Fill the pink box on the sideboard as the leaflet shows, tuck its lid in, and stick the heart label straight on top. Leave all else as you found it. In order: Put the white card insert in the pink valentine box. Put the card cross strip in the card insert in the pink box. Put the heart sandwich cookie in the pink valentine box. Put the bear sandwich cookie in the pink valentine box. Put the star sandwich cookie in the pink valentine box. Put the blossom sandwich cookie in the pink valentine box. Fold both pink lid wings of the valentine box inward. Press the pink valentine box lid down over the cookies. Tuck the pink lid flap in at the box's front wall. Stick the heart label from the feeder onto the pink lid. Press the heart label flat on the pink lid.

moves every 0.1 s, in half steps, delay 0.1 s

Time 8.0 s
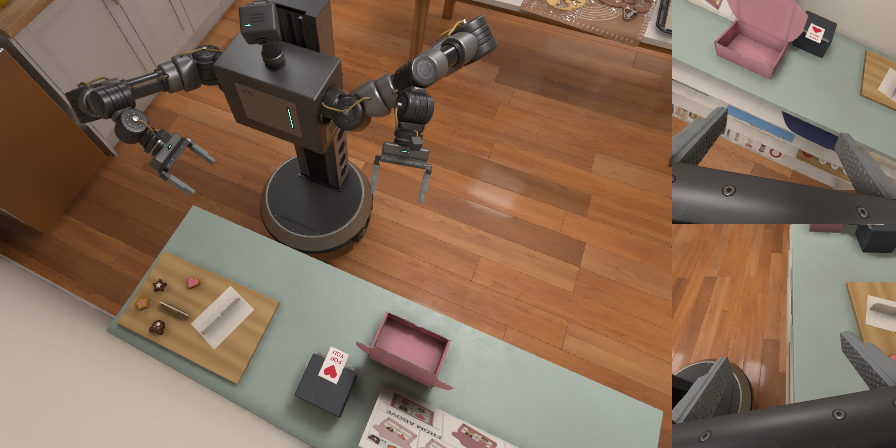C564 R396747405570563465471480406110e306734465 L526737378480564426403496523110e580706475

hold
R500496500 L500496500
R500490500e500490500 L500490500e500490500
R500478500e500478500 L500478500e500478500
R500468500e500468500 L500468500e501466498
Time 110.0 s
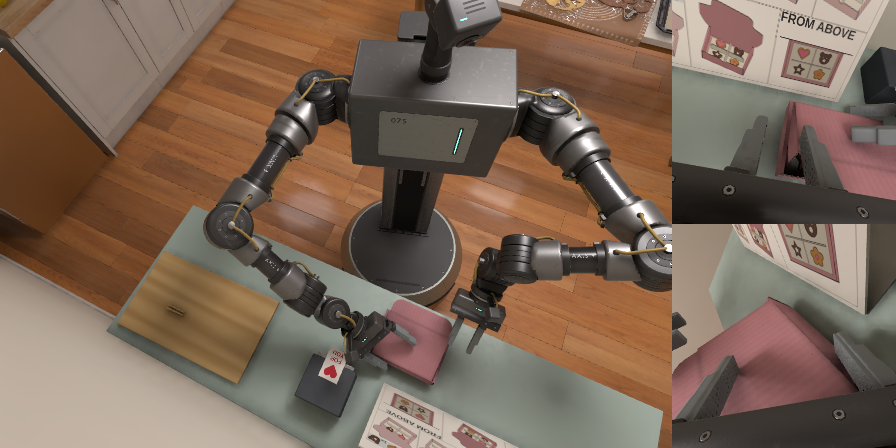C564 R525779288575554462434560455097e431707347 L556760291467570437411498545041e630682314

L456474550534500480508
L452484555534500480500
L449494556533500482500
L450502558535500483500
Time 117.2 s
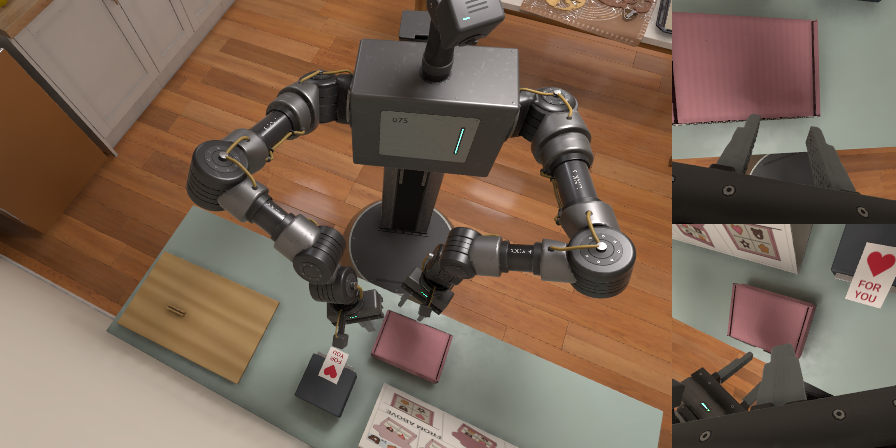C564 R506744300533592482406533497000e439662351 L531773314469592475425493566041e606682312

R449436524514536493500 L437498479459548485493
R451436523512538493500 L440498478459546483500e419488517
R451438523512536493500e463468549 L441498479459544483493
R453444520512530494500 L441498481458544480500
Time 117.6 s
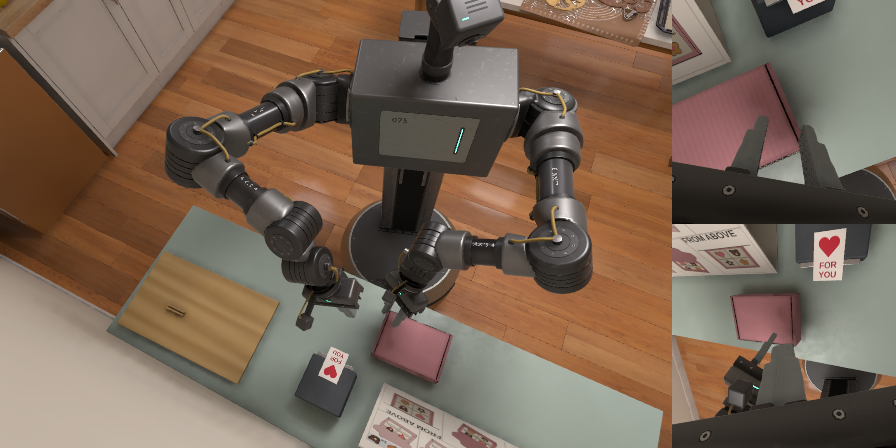C564 R494730305534592481412538528000e427654363 L517773309468585458456526586026e585680315

R461454517508520497500 L438498482458544476500
R478474509504510500500 L434498480456544472500
L431498478453546469500e417522531
R500500500 L428498479451546463500e430546527
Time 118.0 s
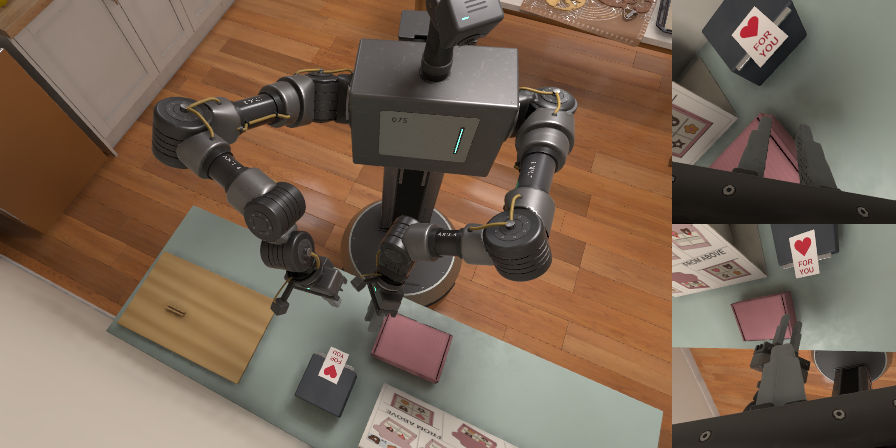C564 R489723308533592481415538537000e424651368 L503773305467576443492558581026e568681321

R503500499500500500500 L431502478452542462500e437560526
L447508477462532469500e457560517
R500500500 L466514477473522478500e479550508
L485510484485512489500e490526502
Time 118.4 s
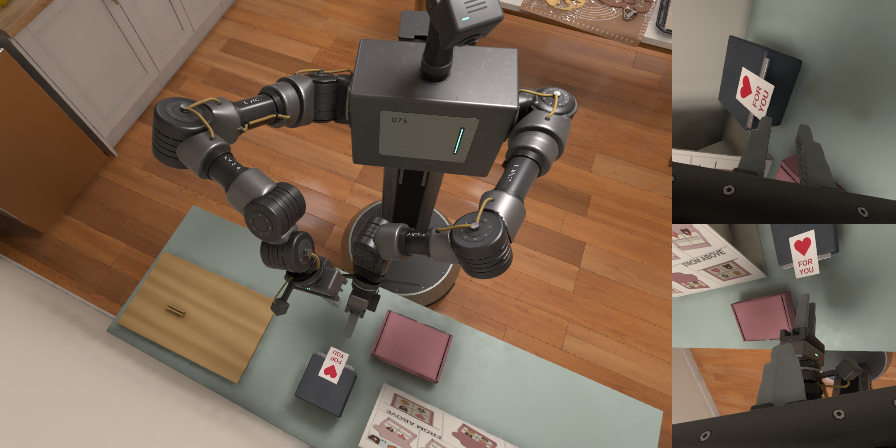C564 R489723308533592481415538537000e424651368 L492774301468566432525575561026e559692325

L496504494e497508501
Le499504497
hold
hold
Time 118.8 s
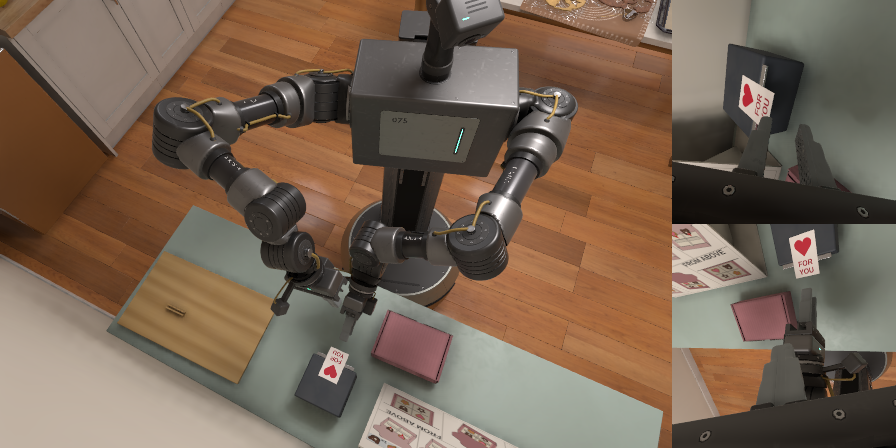C564 R489724308533592481415538537000e424652368 L491775300468564431527576558026e559694325

L492504483e507512494
L487508467500498500497e512528493
L483508457e518538491
L482508458500498500500e512536493
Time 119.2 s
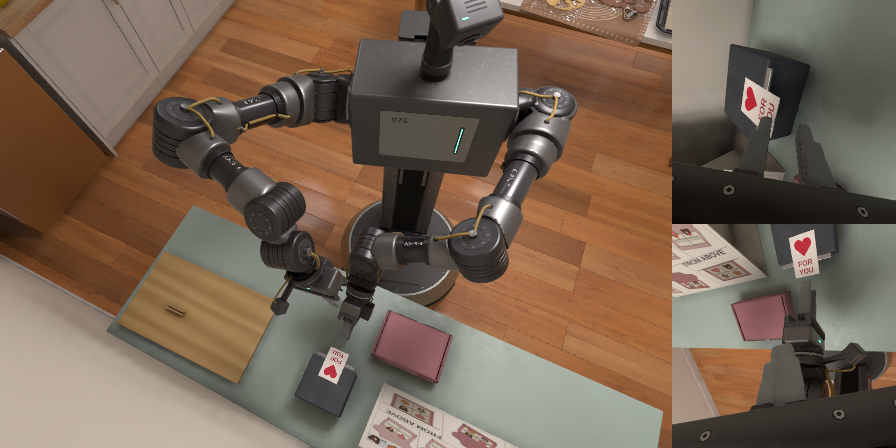C564 R489723308533592481415538537000e424651368 L489776295469565430527576559023e560698324

L483504461e507522499
L488500470
L493492486
L499488497
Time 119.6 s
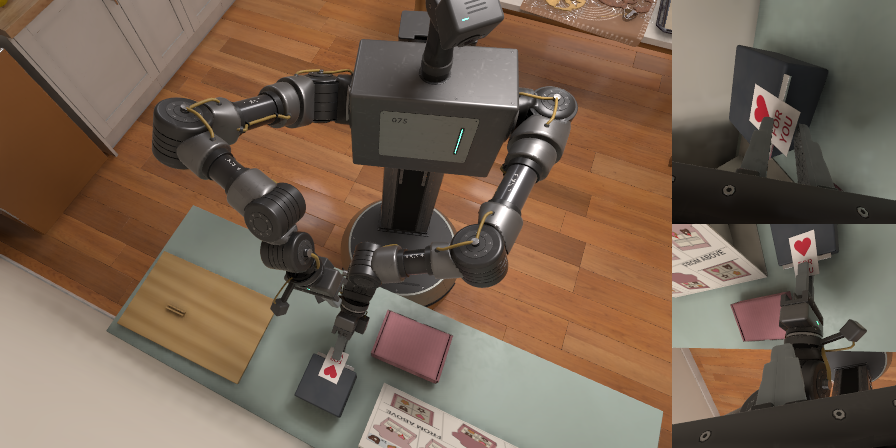C564 R489724308533592481415538537000e424652368 L486777288469565430527576559023e561701324

L501490503
hold
hold
L500500500500500500477
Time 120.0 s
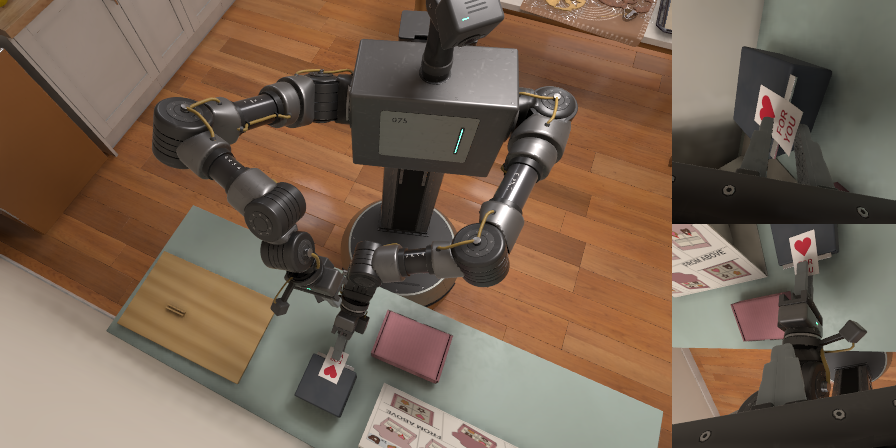C564 R489723308533592481415538537000e424651368 L486775289469565430526576559023e561700323

hold
hold
hold
hold
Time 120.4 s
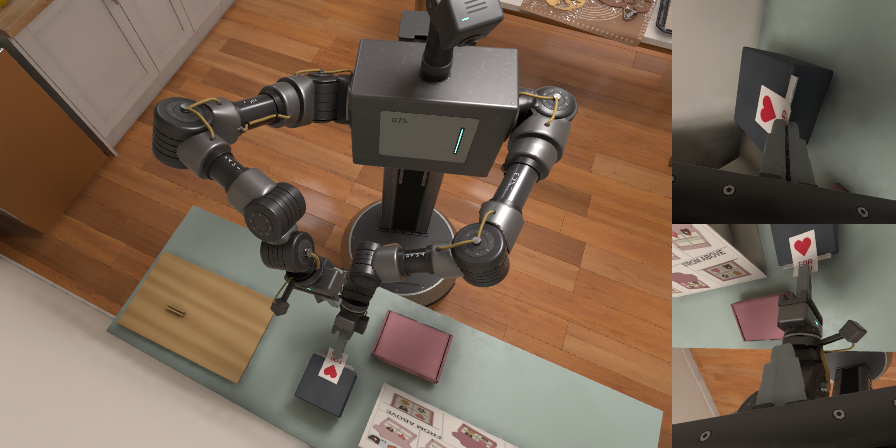C564 R489723308533592481415538537000e424651368 L486775288469564430526577559000e561700323

hold
L501494503
L501484503
L501470503
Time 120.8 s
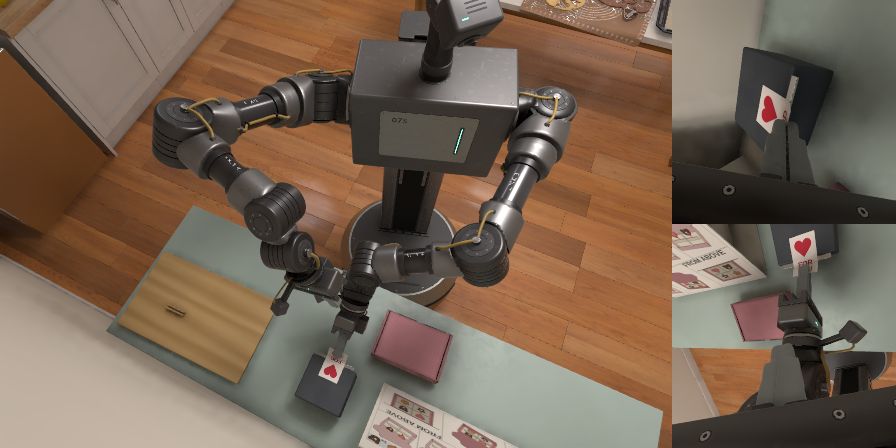C564 R489724307533592481415538537000e424652368 L486773289469564430526577559000e561699323

L502460501
L500448500
L504444500
L529458509
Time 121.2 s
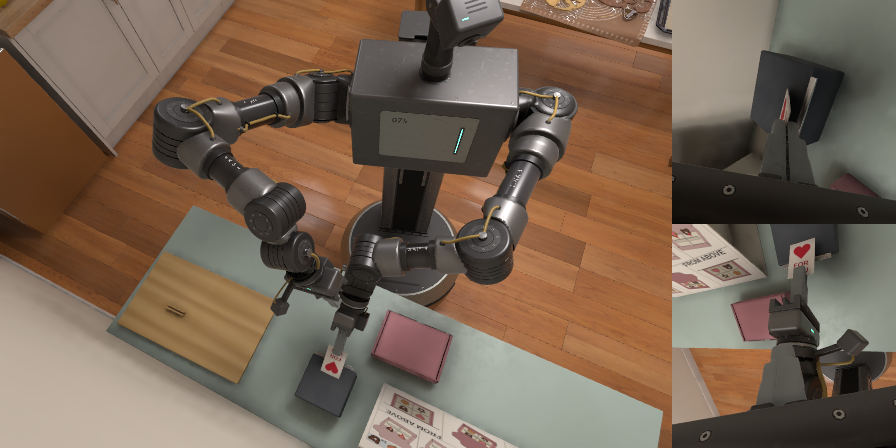C564 R489723308533592481415538537000e424652368 L486765289469564430526576559000e562695323

R504504500 L561478516
R521526492 L589496522
R541550484 L605502521e566478474
R557574474 L613506518e559448484
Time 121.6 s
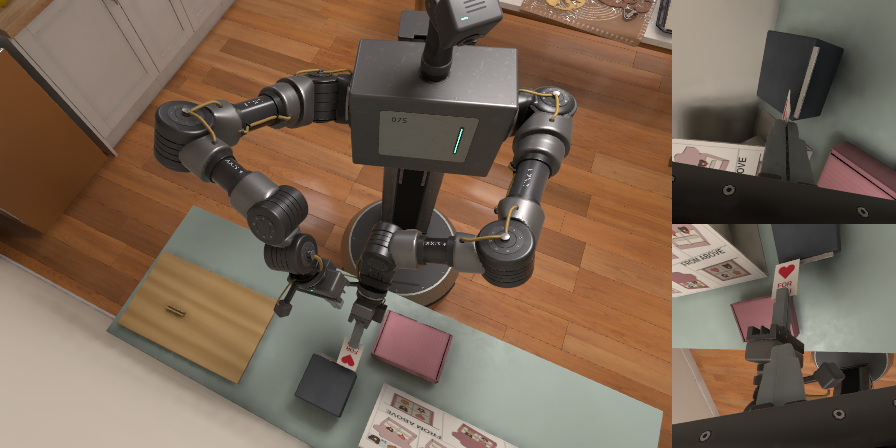C564 R493728306533592481415538537000e426654364 L502761293469564430526577559000e573688318

R565584471 L617504515e553438490
R566588472 L616504517e549442494
R566588474 L610506519e546456495
R568590473 L592512515e537478496
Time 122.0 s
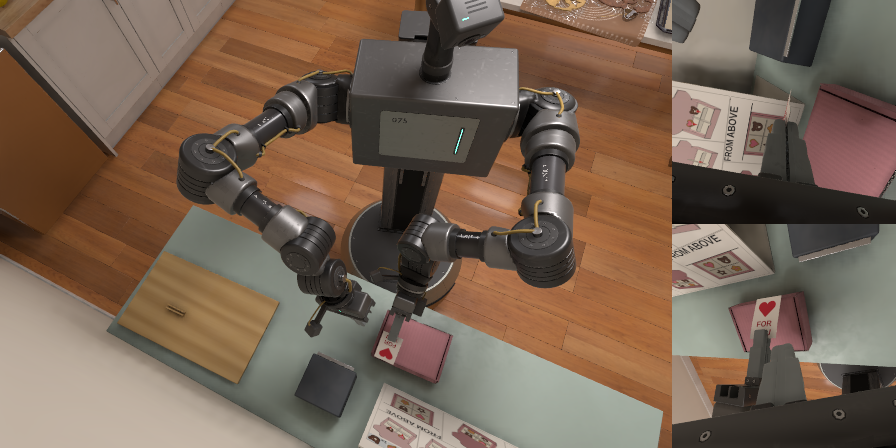C564 R506746300533593482415538537000e437663351 L525762296469564430526577558000e584677316

R566588472 L570518511
R558576475 L539516505
R545560479 L514508502500498500500
R525534490
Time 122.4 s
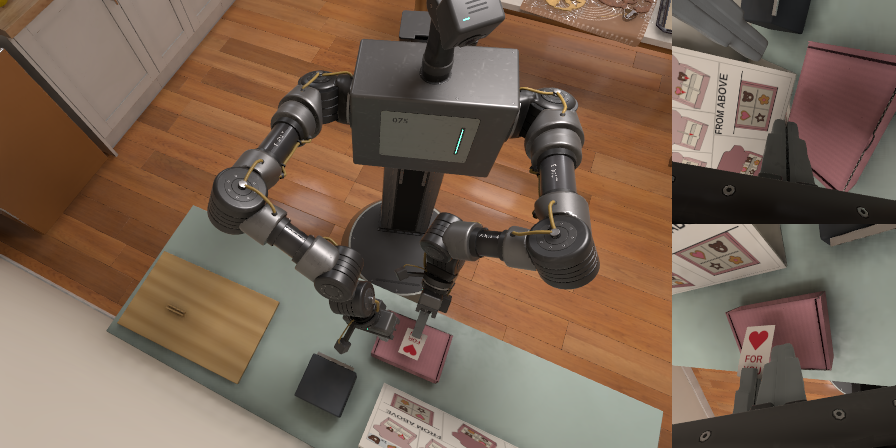C564 R518762295533593482415537537000e448674342 L534765297469564430526577559000e589677315

R508512497
hold
hold
hold
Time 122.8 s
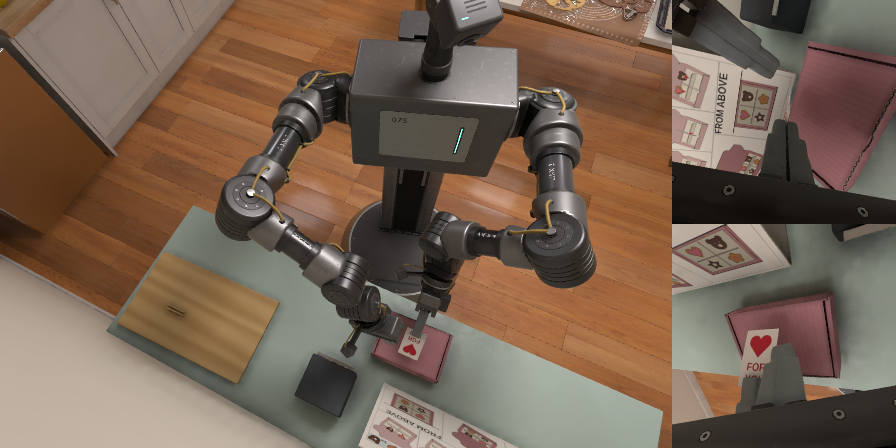C564 R519763295533592481415538537000e449676341 L534764298469564430526577559000e588677315

R518506491 L502516501
R536514484 L502532505
R556524480502500501500 L502542505
R562530481 L504540502
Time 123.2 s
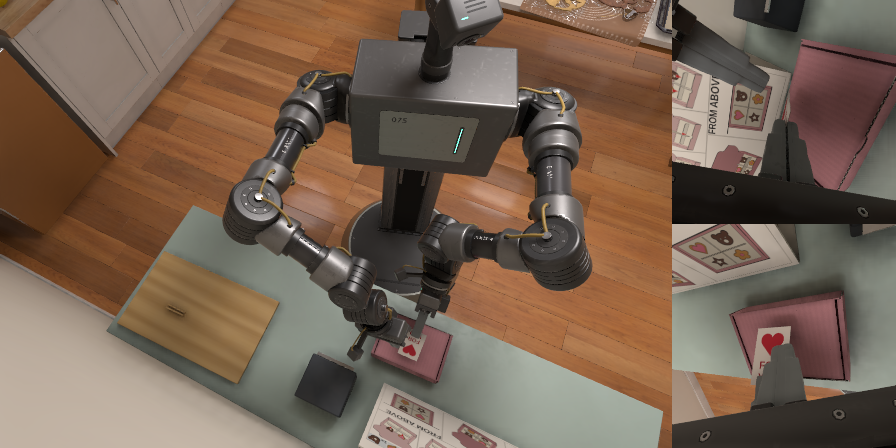C564 R524765292533593482415538537000e452677339 L534769298469564430526577559000e587680315

R554536488e555524482 L503532504
R537540496e537528487 L502526505
R518542500e519528492 L502522510501502498500
R504542500 L504522511
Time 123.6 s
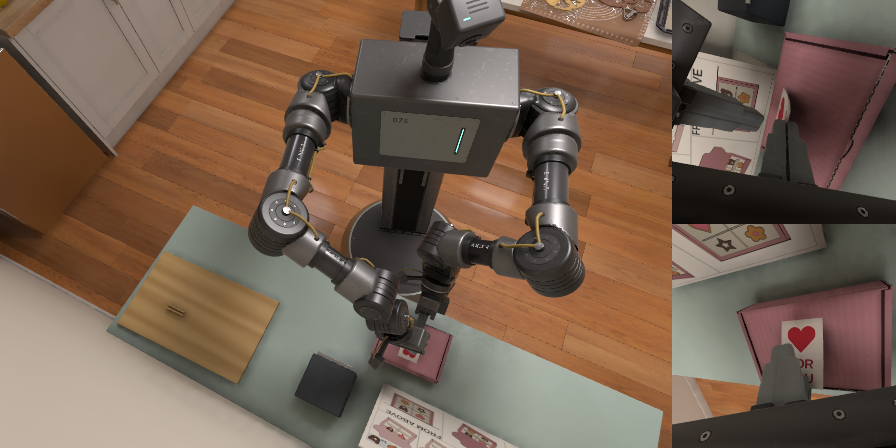C564 R534774290533593482415537538000e464684335 L535776299469564430526576559000e586687314

R498542499 L504524511500500500500
R500536500 L505522509
R500528500 L502514505
R500520500 L501506503500500500513
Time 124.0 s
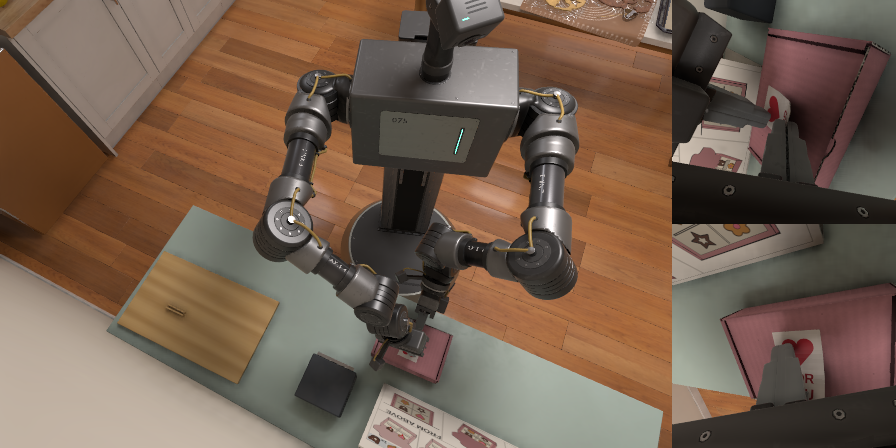C564 R534782290533593482415537538000e465689334 L536780301469564430526576559000e585691314

hold
hold
L500500500
L501500503
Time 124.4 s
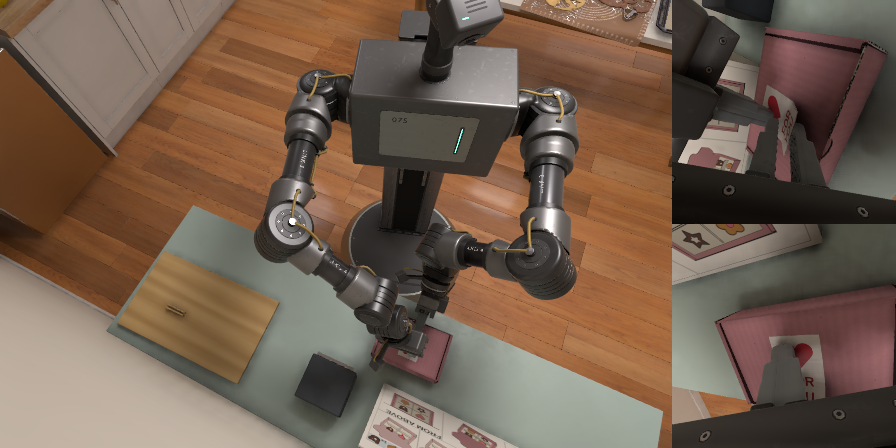C564 R534783290533593482415537538000e465690334 L536780301469564430526576559013e585691314

L507498514
L512494530e452480517
R499494502 L517484543e407454538
R502486505 L523474549500500500510e382438557
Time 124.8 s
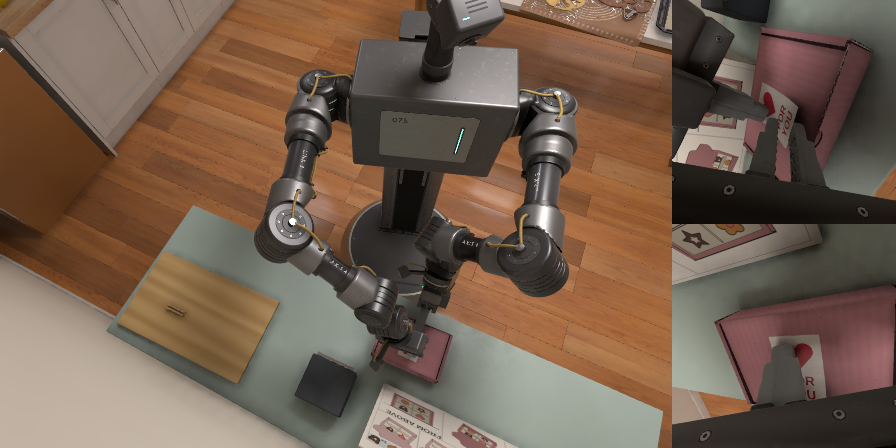C564 R534782290533593482415537538000e465690334 L538779306469565430526576559013e576687317

R508486519 L539468534e405434557
R513494533 L557466511498498499538e459444530
R513508528 L577464483e546454486
R510516511 L588462464501498498531e635458453
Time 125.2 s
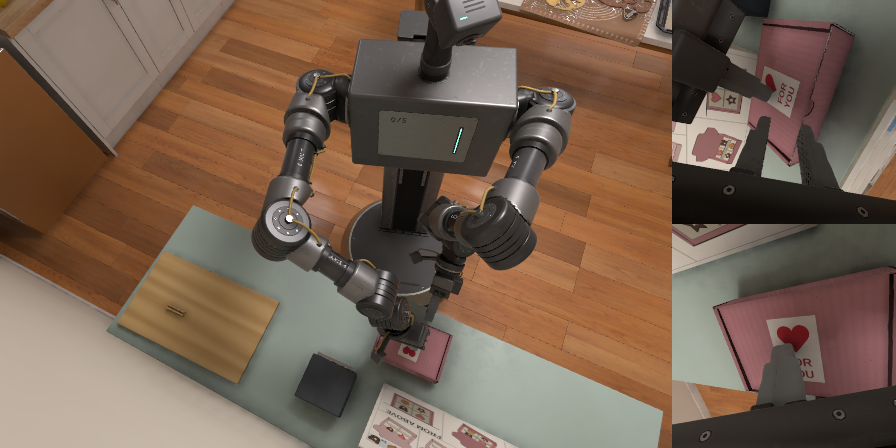C564 R535781295533593482415538538000e464689334 L548772310469564430526577559043e568676323

R507508503 L589462458e695466444
R504492502 L582462463e731484457
R506484516 L571462472e740506479
R512490535 L561466478e718524502
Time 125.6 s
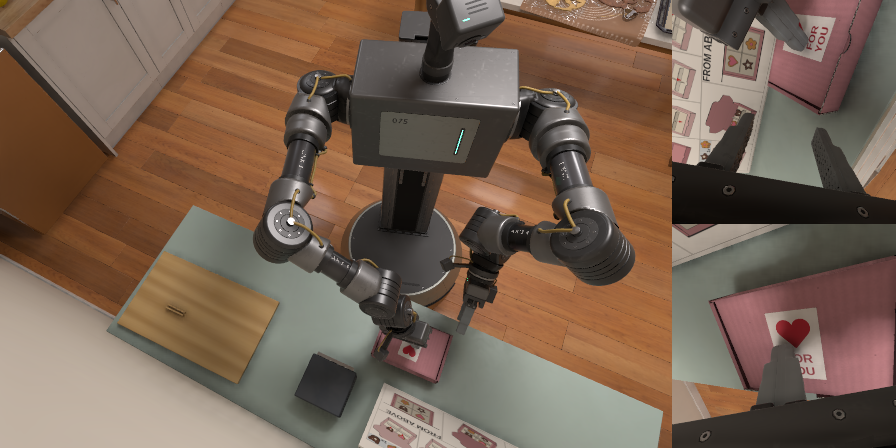C564 R536781296533593482415537538000e464688334 L565764302470565430526576560059e610672314

R514502535 L544476486e654528511
R508516519 L520488494e575518509
R502520505 Le522506504
R497512501
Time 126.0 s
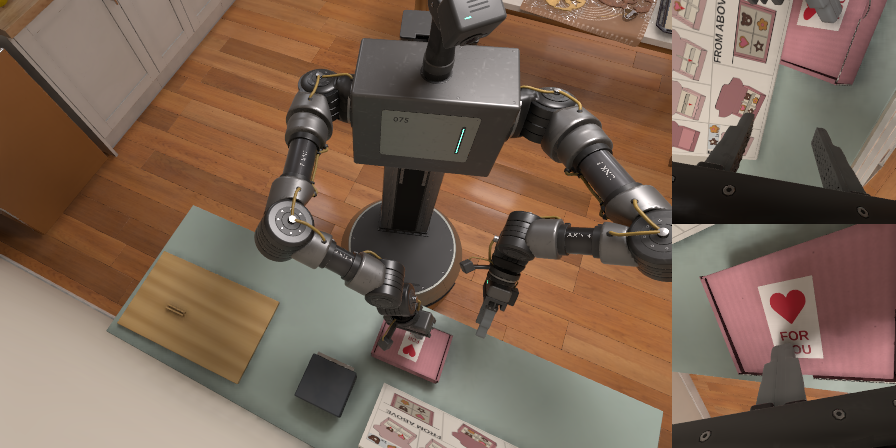C564 R539783301533593482415537538000e465690334 L571761300469565430526576559059e630675315

R497492501 Le500498500
R497476501500500500524 L500500500
R496454498
R485438499500500500540
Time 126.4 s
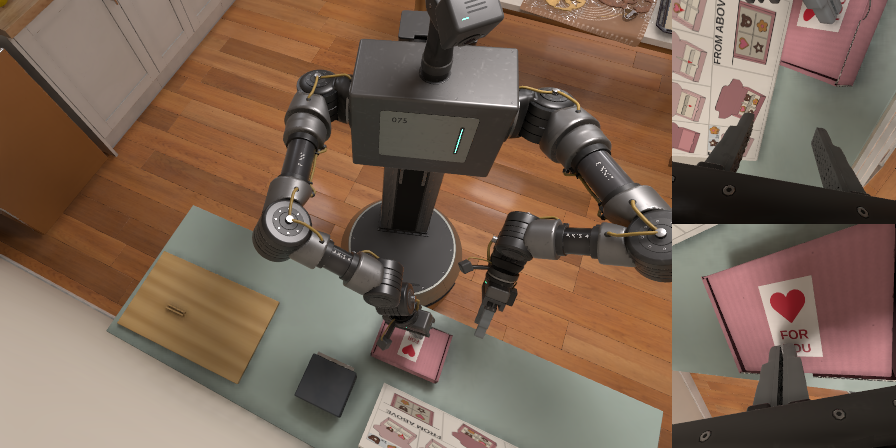C564 R538779301533593482415538538016e464686335 L571761300470565430526576559059e630675315

R463426498500500500540e465442517
R444416496500500500530e450434525
R440420496e447440528
R448432498e454452527
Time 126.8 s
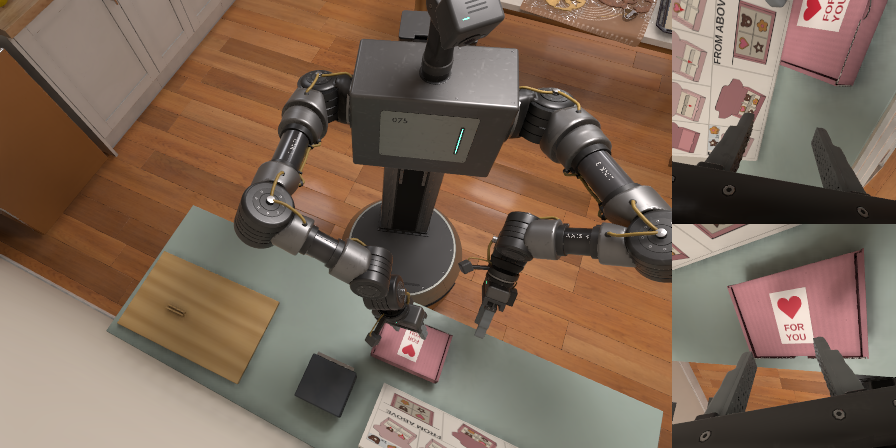C564 R529763300533593481415538538060e455674339 L571761300470565430526576559059e630675315

R468456498
R486480498
hold
hold
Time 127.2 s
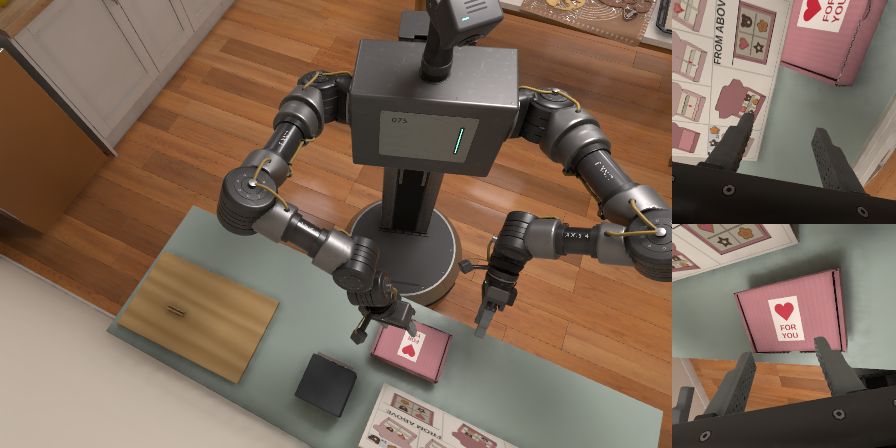C564 R524757300533593482415538538060e451671342 L571761300470565430526576559059e630675315

hold
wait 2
L499500502
L499502502
hold
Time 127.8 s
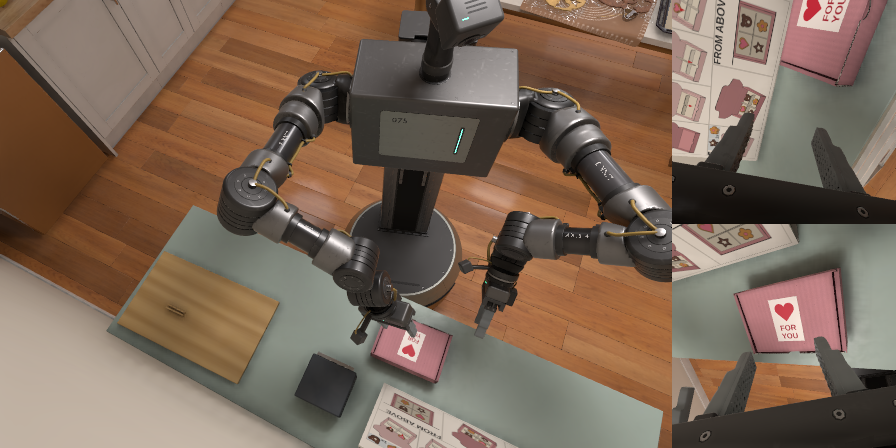C564 R524757300533593482415537538060e451670342 L571761300470565430526576559059e629675315

hold
hold
hold
hold
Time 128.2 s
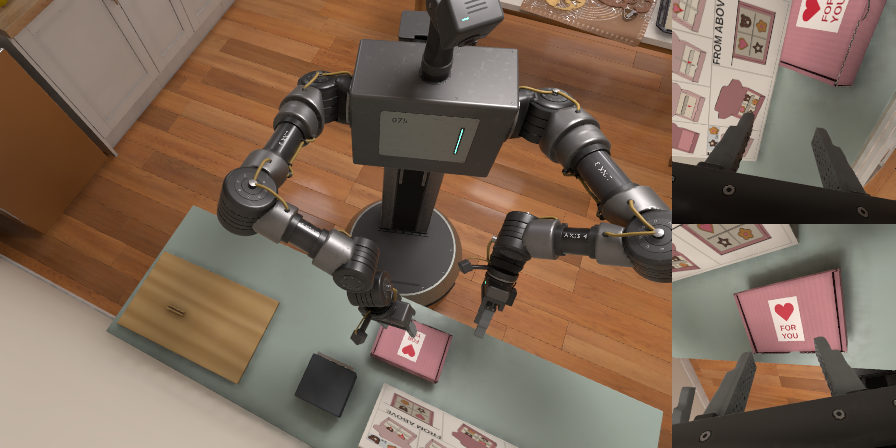C564 R524757300533593482415537538060e451671342 L570761300470565430526576559059e629675315

hold
hold
hold
hold
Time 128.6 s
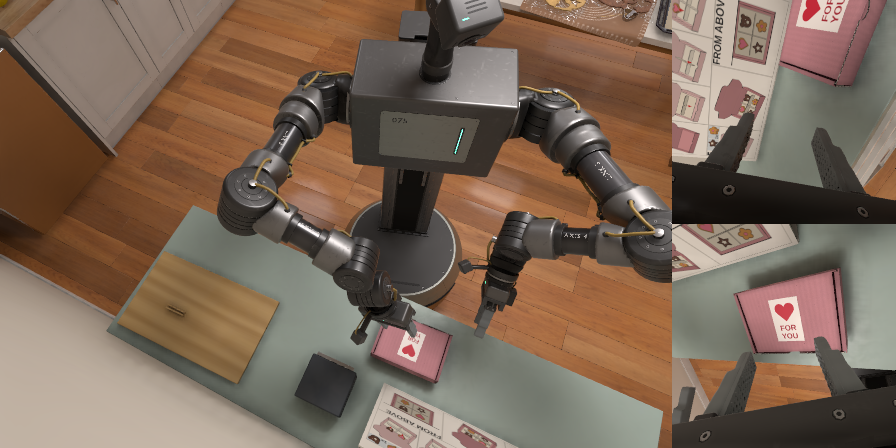C564 R524757300533593482415537538060e451671342 L570761300470565430526576559059e629675315

done
